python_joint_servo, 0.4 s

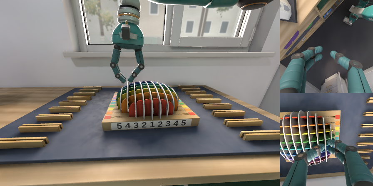R joints 105 58 -69 104 93 -88 -4, 500 -106 135, 2 7 -100, 27 96 8, 6, tips 0 -12 145, 12 11 146, -12 12 147. L joints 126 143 -80 130 -68 104 -138, 244 477 259, 5 2 -100, -90 -44 -6, 20, tips 0 19 145, 12 -18 147, -12 -18 147. Torso joints 398. Base. Head -21 21. Camera 185 -33 204, 87 -33 -36, -35 -94 0
right.servo_j([1.839, 1.009, -1.200, 1.818, 1.629, -1.530, -0.073])
right.gripper.move(0.006)
right.move_thumb(0.000, -0.012, 0.145)
right.move_index(0.012, 0.011, 0.146)
right.move_middle(-0.012, 0.012, 0.147)
left.servo_j([2.196, 2.504, -1.389, 2.268, -1.194, 1.809, -2.407])
left.gripper.move(0.020)
left.move_thumb(0.000, 0.019, 0.145)
left.move_index(0.012, -0.018, 0.147)
left.move_middle(-0.012, -0.018, 0.147)
torso.move(0.398)
base.move(0.000, 0.000, 0.000)
head.move(-0.358, 0.367)

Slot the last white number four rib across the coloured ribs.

right.servo_j([1.831, 1.004, -1.185, 1.812, 1.631, -1.502, -0.068])
right.move_thumb(0.000, -0.013, 0.145)
head.move(-0.356, 0.367)
